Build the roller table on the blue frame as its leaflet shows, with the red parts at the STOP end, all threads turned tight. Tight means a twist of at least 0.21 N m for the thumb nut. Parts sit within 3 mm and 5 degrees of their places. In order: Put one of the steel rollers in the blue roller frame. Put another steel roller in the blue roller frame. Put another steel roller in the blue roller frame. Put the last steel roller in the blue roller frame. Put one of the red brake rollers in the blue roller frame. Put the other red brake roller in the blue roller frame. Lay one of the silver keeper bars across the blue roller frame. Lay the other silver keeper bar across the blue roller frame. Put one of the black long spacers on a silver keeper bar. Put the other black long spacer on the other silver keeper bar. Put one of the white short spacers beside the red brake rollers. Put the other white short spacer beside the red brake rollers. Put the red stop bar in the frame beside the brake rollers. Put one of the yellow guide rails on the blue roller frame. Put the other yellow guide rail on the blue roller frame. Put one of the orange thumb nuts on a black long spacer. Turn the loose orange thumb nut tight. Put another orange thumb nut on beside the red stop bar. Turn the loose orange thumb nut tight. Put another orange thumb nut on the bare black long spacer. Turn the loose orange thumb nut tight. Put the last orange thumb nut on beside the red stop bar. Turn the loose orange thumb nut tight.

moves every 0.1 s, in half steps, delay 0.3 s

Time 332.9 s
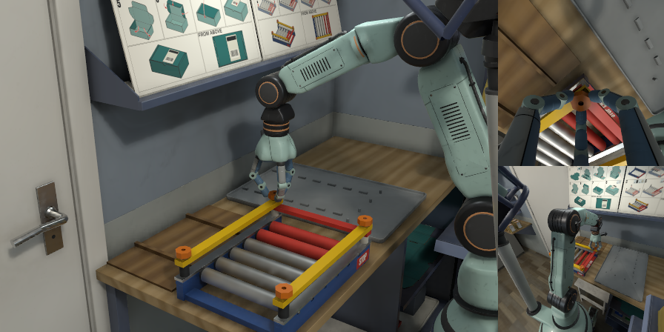C522 R516644564500600500595500469027t500479646i518512646m481511646e584545522

R500500500500406500500
R500500500500386500500
R500500500500380500500
R500500500500380500500t500499500i501500500
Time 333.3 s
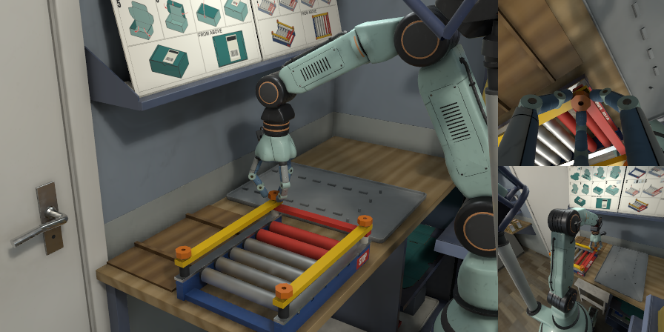C522 R516644564500600500600500505031t500476646i520513646m479512646e584545522

R500500500500382500500i502500500m499500500
R500500500500382500500
R500500500500382500500t500499500
R500500500500382500500
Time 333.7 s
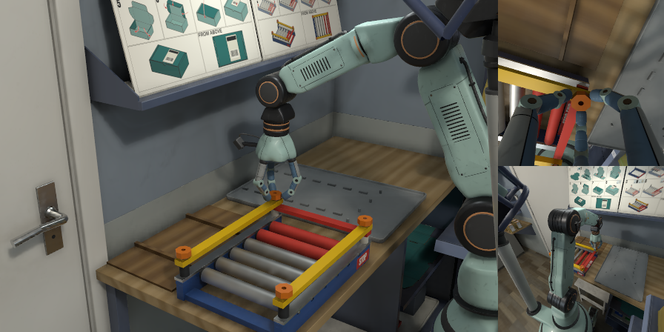C522 R516644564500600499567501574032t500476646i520513646m479512646e584545522

R500500500500380500500t500499501m499500501
R500500500500380500500i501501501
R500500500500380500500
R500500500500382500500
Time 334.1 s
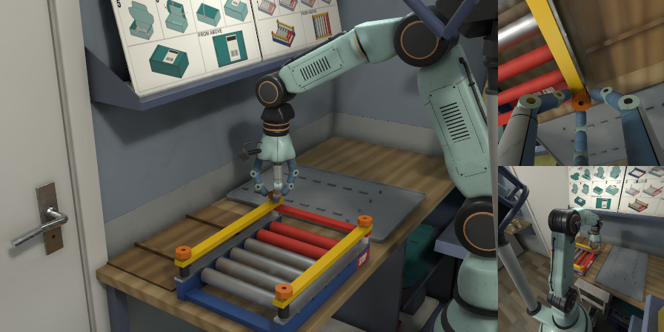C522 R516643564500600499474501596034t500475646i522512646m478512646e584545522

R500500500500382500500
R500500500500382500500
R500500500500382500500
R500500500500382500500
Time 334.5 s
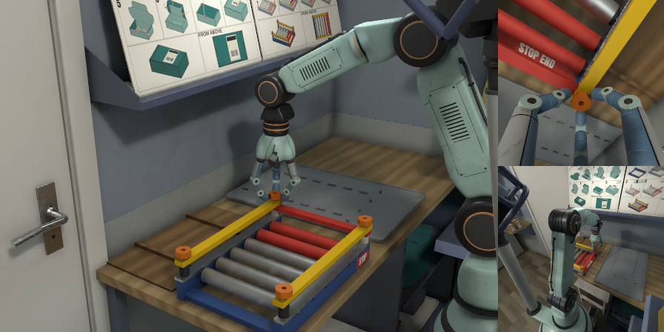C522 R516643564500600499413501550036t500474647i523513647m477513647e584545522

R500500500502382500500
R500500500502382500500
R500500500500382500500
R500500500500382500500
